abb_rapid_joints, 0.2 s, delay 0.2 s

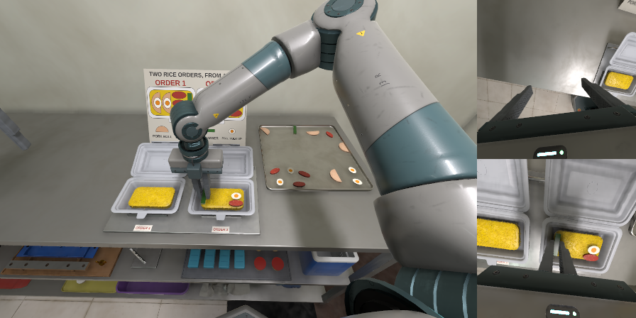R joints 112 18 -117 117 -79 63 112, 492 -37 869, 0 0 -100, -35 -94 0, 13. L joints 112 52 -97 81 102 -102 29, 646 428 1052, 0 0 -100, 0 -100 0, 128. Torso joints 618. Base. Head -19 44. Camera 134 -25 1347, 68 -24 -69, -32 -95 0
T_ROB_R: MoveAbsJ [111.9,17.9,-117.1,116.8,-79.2,63.5,111.7], vmax, fine, tool0;
T_ROB_R: g_MoveTo 12.7;
T_ROB_L: MoveAbsJ [111.9,52.2,-97.0,80.9,101.5,-102.2,29.2], vmax, fine, tool0;
T_ROB_L: g_MoveTo 128.0;
Set_torso [617.7];
Set_base [0.0,0.0,0.0];
Set_head [-18.9,43.6];

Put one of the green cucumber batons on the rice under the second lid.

T_ROB_R: MoveAbsJ [111.8,17.8,-117.1,116.8,-79.3,63.5,111.8], vmax, fine, tool0;
T_ROB_R: g_MoveTo 18.7;
Set_base [-0.2,0.0,0.0];
